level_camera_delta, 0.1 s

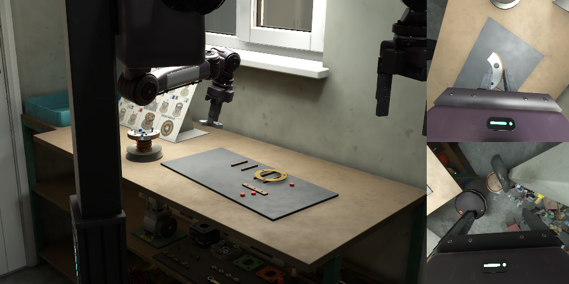R 316 239 857, 0 100 0, 33 0 -94, 110. L -1 494 1744, -22 97 6, 41 4 91, 24. Base. Camera 1466, 0 31 95, 100 0 0

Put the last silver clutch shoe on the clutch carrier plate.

R500500500500500500500 L463497535501492500476 B500500500
